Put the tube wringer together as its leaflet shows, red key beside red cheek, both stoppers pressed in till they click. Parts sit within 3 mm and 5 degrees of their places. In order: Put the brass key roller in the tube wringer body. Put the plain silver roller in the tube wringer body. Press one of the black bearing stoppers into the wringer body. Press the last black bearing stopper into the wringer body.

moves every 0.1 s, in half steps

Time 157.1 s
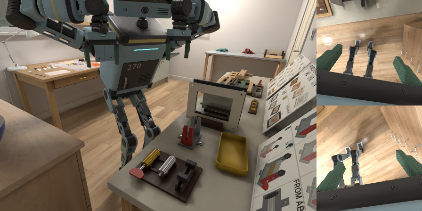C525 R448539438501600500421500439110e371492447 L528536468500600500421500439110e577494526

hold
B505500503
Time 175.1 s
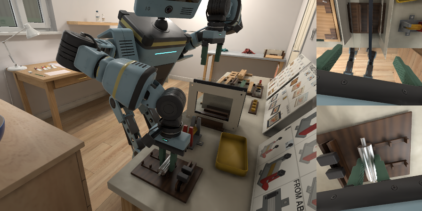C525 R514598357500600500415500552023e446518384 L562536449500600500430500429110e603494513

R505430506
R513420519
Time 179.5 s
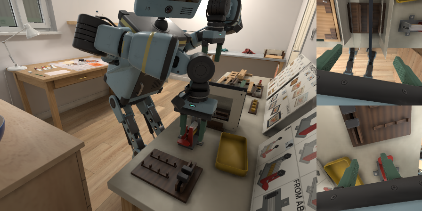C525 R532577365501600500415501552048e458508386 L562536449500600500430500429110e603494513

R475510401499500502500e508524494
R479522415
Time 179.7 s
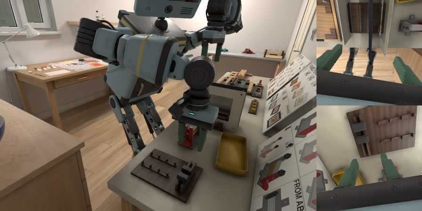C525 R529579354500600501415500552048e459511385 L562536449500600500430500429110e603494513

R487532440
R493534469
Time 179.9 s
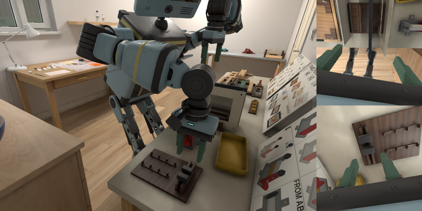C525 R528582349500600501415500552048e461513385 L562536449500600500430500429110e603494513

R497524489
hold
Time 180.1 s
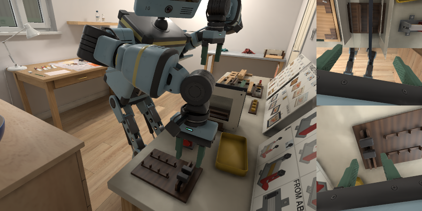C525 R527584348500600500415500552048e461515385 L562536449500600500430500429110e603494513

hold
hold
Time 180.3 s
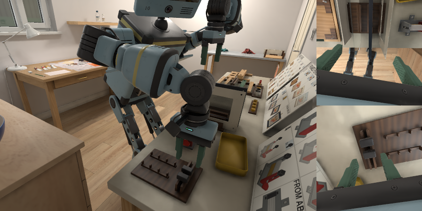C525 R528584348500600500415500552048e461515385 L562536449500600500430500429110e603494513

hold
R500512500
R500526500
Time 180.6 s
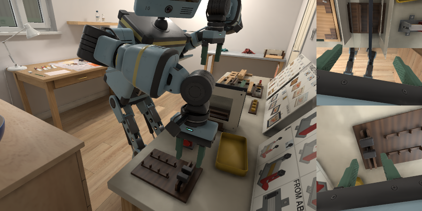C525 R528585348501600500415501552048e461515385 L562536449500600500430500429110e603494513

R499536502
R501538502
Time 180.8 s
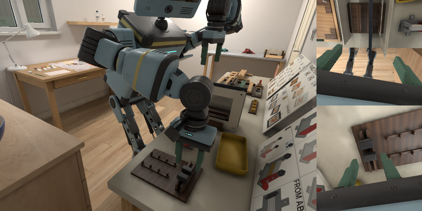C525 R527589348500600500415500552048e462516384 L562536449500600500430500429110e603494513

R501532502
R500522500
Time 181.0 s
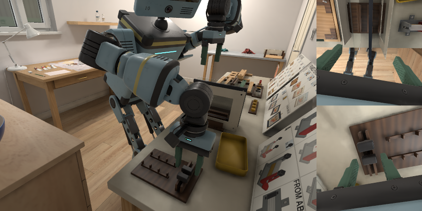C525 R528593348500600500415500552048e462518384 L562536449500600500430500429110e603494513

R500512500
hold
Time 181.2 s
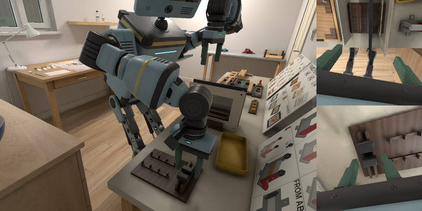C525 R528594348500600500415500552048e463519384 L562536449500600500430500429110e603494513

hold
R500500500500500500460
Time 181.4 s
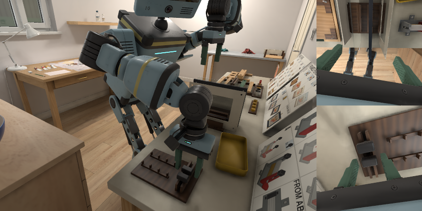C525 R528594348500600500415500552048e463519384 L562536449500600500430500429110e603494513

R500500500500500500460
R500500500500500500460
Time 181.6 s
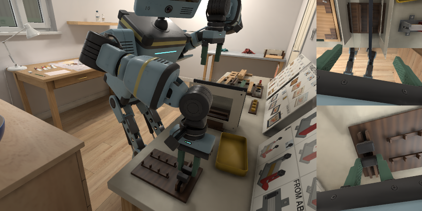C525 R528594348500600500415500552031e463519384 L562536449500600500430500429110e603494513

hold
R500496500
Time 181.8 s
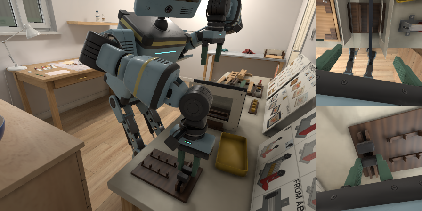C525 R528594348500600500415500552031e463519384 L562536449500600500430500429110e603494513

R500480500
R500458500
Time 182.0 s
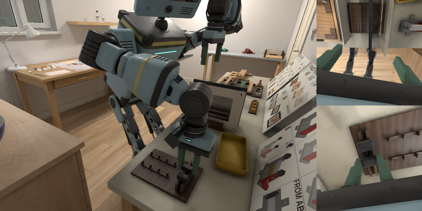C525 R528591348500600500415500552031e462518384 L562536449500600500430500429110e603494513

R501434504e489476503
R503418511e491470503
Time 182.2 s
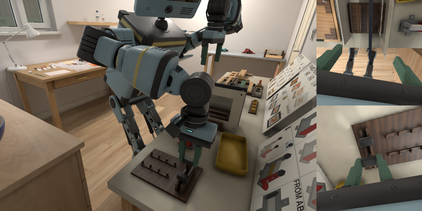C525 R528584349501600500415501552031e461515385 L562536449500600500430500429110e603494513

R506416535e486462506
R509426561e483458508
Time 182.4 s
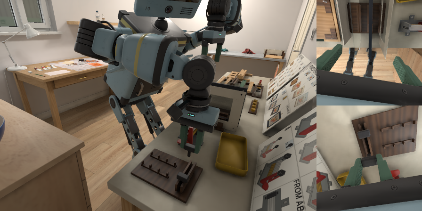C525 R529575354501600500415501552031e459511385 L562536449500600500430500429110e603494513

R513454583e483466508
R517476597e490478505
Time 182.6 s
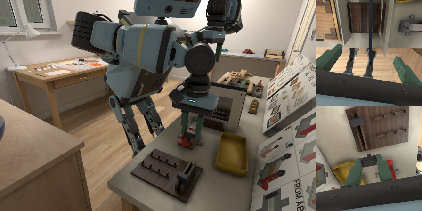C525 R530571363500600499415501552031e457507386 L562536449500600500430500429110e603494513

R517492603
R517498603502500501500
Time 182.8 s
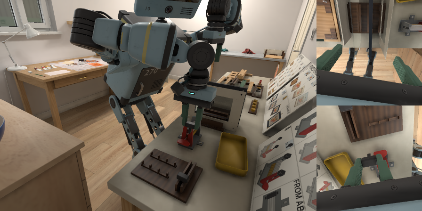C525 R532570374500600499415501552031e457505387 L562536449500600500430500429110e603494513

R515502596
R513504581
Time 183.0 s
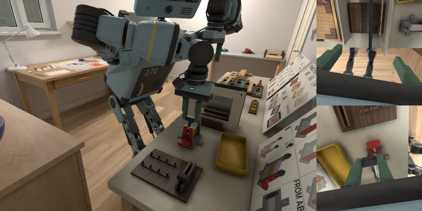C525 R533570384500600499415500552031e457503387 L562536449500600500430500429110e603494513

R509512555
R505518531
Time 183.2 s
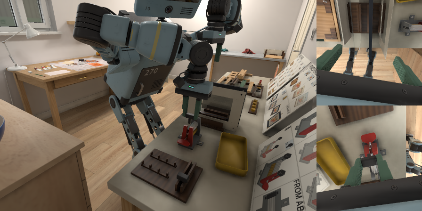C525 R534571389500600500415500552031e459502388 L562536449500600500430500429110e603494513

R502516515
hold
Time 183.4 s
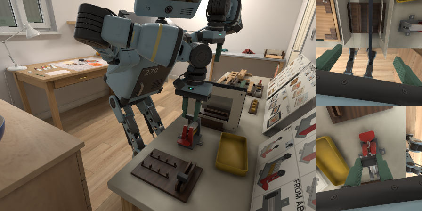C525 R534573391500600500415500552031e459502388 L562536449500600500430500429110e603494513

hold
hold
R499508498e499512496
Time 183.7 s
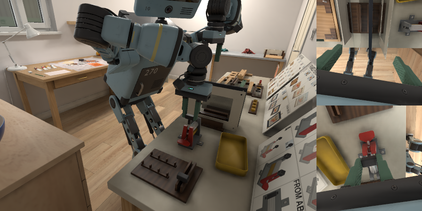C525 R534573391500600500415500552031e459502388 L562536449500600500430500429110e603494513

R498516499
R500520500
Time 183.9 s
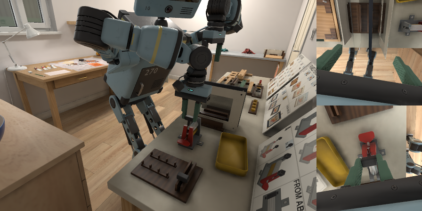C525 R534575390500600500415500552031e459504387 L562536449500600500430500429110e603494513

R500518500
R500520500
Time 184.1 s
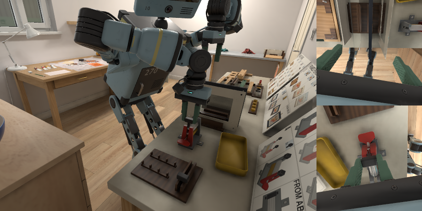C525 R534577390500600500415500552031e460505387 L562536449500600500430500429110e603494513

R500522500
R500522500
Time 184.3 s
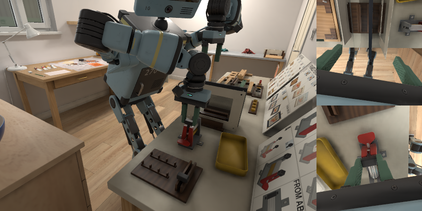C525 R534579390500600500415500552031e460506387 L562536449500600500430500429110e603494513

R500518500
hold
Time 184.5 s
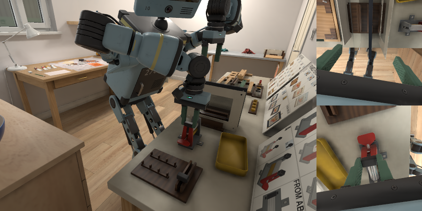C525 R534581390500600500415500552031e460506387 L562536449500600500430500429110e603494513

R500508500
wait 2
R499516502
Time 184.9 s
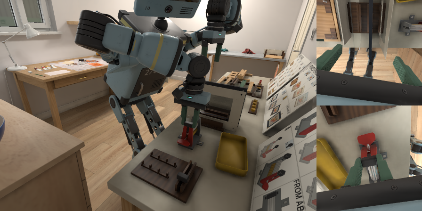C525 R534581390500600500415500552031e460506387 L562536449500600500430500429110e603494513

R499522502
R499526502
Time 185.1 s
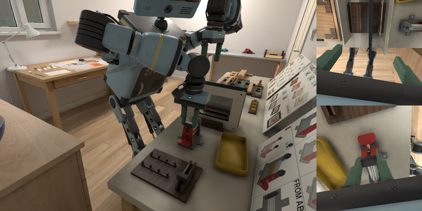C525 R534581390500600499415501552031e460506387 L562536449500600500430500429110e603494513

R499530502
hold
R499528502
R499520502
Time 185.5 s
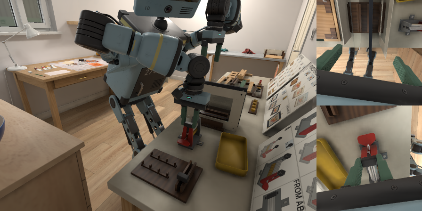C525 R534581390500600499415501552031e460506387 L562536449500600500430500429110e603494513

R499512502
R499504502
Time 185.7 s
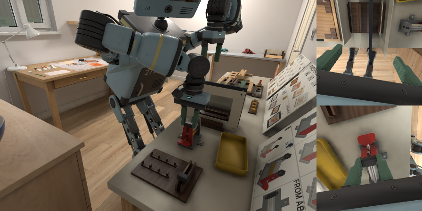C525 R534581390500600499415501552031e460506387 L562536449500600500430500429110e603494513

R501498502
R501496502
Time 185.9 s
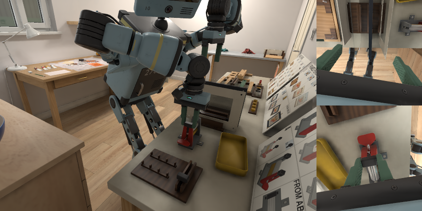C525 R534581390500600499415500552031e460506387 L562536449500600500430500429110e603494513

hold
hold
R501496502502500501517
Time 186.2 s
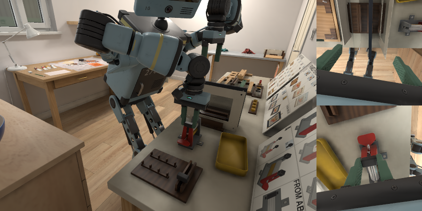C525 R534581390500600499415501552031e460506387 L562536449500600500430500429110e603494513

hold
hold
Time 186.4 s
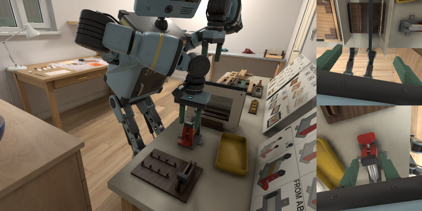C525 R534580391500600500415500552048e460506387 L562536449500600500430500429110e603494513

hold
R499490498
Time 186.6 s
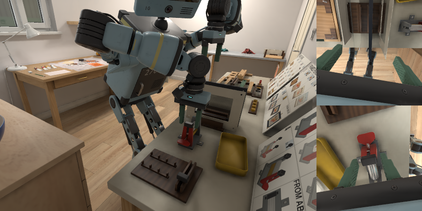C525 R534580391500600500415500552048e460506387 L562536449500600500430500429110e603494513

R499472496
R494466477
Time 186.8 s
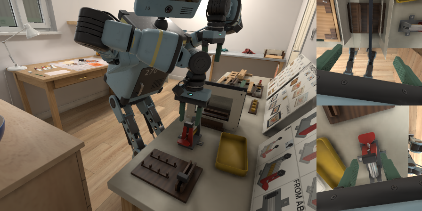C525 R534576390500600500415500552048e460505387 L562536449500600500430500429110e603494513

R488474448e482502499
R482486422e483514495
